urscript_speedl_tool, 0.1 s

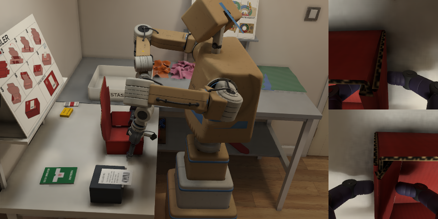R -123 857 1288, -27 96 -10, 7 -9 -99, 26, tips 0 -20 129, 0 23 129. L -107 874 1072, -28 96 6, 5 7 -100, 4, tips 0 11 129, 0 -9 130. Base. Camera 1680, 3 52 86, 100 -6 0

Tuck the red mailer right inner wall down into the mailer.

speedl(in_tool([0.012, -0.018, 0.036, 0.00, 0.00, 0.00]), a=5) # right
rq_move(236) # right
set_thumb([0.000, 0.017, -0.006]) # right
set_index([0.000, -0.021, -0.001]) # right
speedl(in_tool([0.000, 0.000, 0.000, 0.00, 0.00, 0.00]), a=5) # left
rq_move(255) # left
set_thumb([0.000, 0.000, 0.000]) # left
set_index([0.000, 0.000, 0.000]) # left
set_base([0.000, 0.000, 0.00])
